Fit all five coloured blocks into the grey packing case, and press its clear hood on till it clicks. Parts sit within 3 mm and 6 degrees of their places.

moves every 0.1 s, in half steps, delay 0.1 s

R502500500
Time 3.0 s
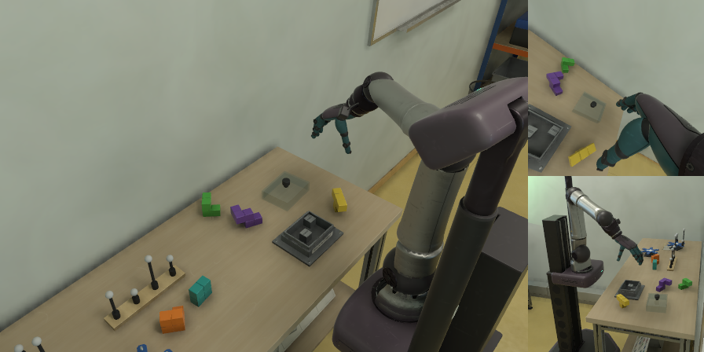C538 R549683523500600500427500568096t515488623i521606624m504606625r487607622l472604602e585614421

Rm500498500
Ri498500500m500481499r500489501l500498501
Ri496500500m500456485r500458494l502476507
Ri495500500m502445462r502437467l506446496
Rm502458456r503449447l507439468
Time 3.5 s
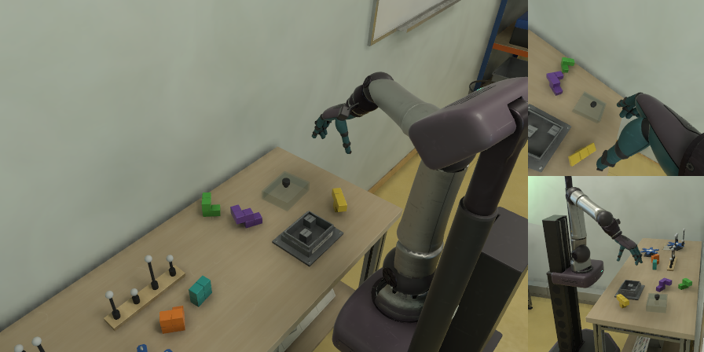C538 R549683523500600500427500568086t515488623i518605624m504573618r487578620l473590608e585614421

Ri498500500m502482469r502476456l505461455
Rr501496479l501489465
Rm500499494l500501483
Rm500500495r500500498
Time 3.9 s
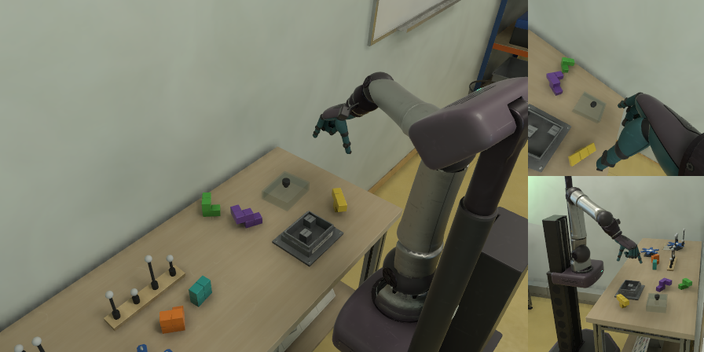C538 R549683523500600500427500568072t515488623i516605624m506544579r490539570l478539564e585614421

Rr500501496l501500497 B498496500
B493485500
Rr500500498 B486471500
Rr500500499 B479459500
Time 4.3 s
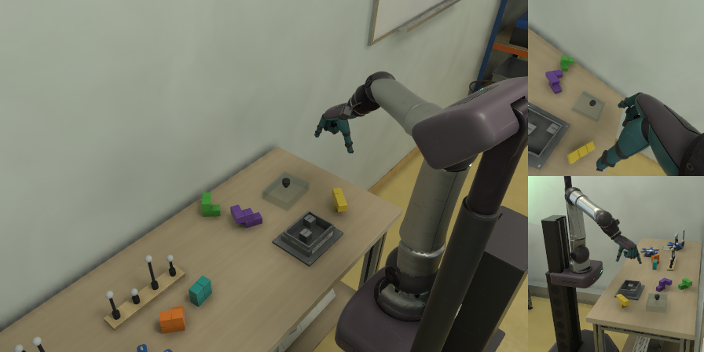C538 R552683524501600500427500568072t515488623i516605624m506544574r490540567l479539560e588614422

B476452499
B476452499
B479458500
B485468500
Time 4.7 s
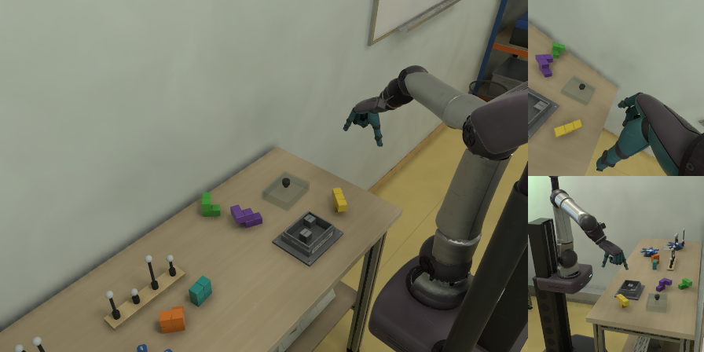C538 R575683533500600500427500568072t515488623i516605624m506544574r490540566l479539560e608614430

B491482500
hold
R493498495
hold
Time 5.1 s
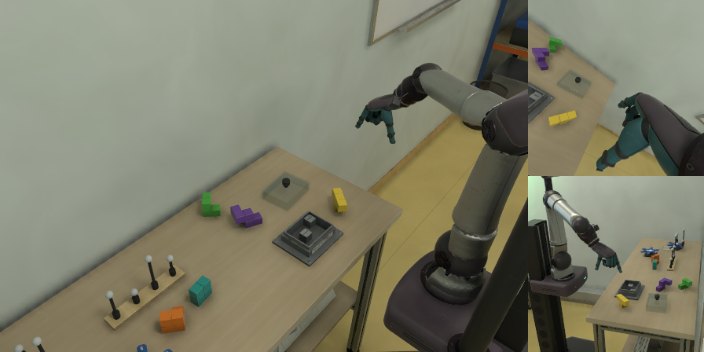C538 R582683535500600500427500568072t515488623i516605624m506544574r490540566l479539560e618614433

hold
hold
hold
hold
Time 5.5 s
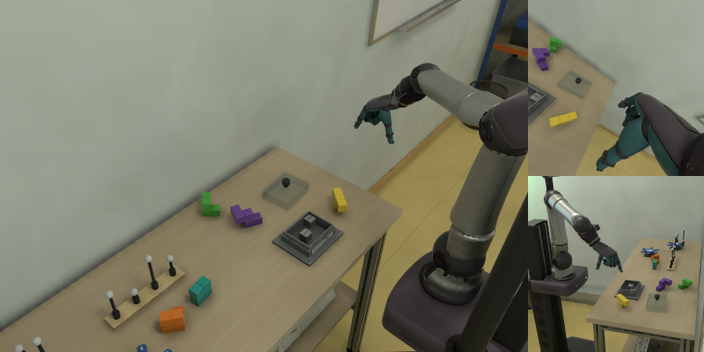C538 R582683535500600500427500568072t515488623i516605624m506544574r490540566l479539560e617614433

R490502490500498500500t500504501i500496501
R477506478500496500500t500505501
R457510460500492500500t500504501i500495501
R440516443500488500500t500505501i500494501
R415522423500482500500t500502500i500498500
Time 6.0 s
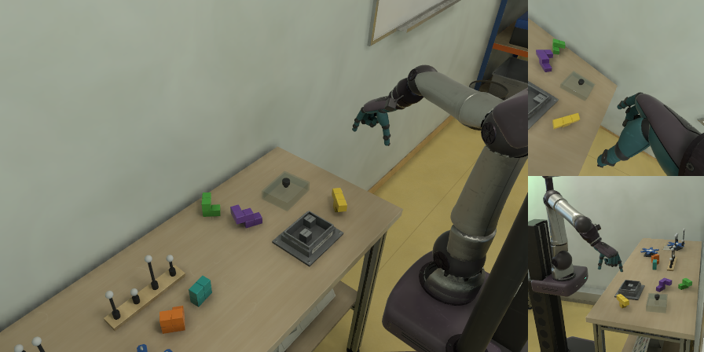C538 R578684532500600500426500567065t515492624i516601625m506544574r490540566l479539560e618615431

R398526406500478500500
R385528396500476500500
R380530391500476500500
R380530389500476500500
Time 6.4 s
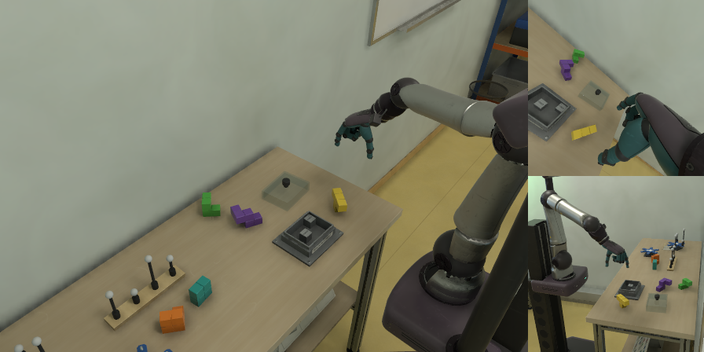C538 R563688518500600500419500558062t515494624i516599625m506544574r490540566l479539560e621615427

R380532389500476502500
R382532391500476502500
R380530391498476502500
R380530391498476500500
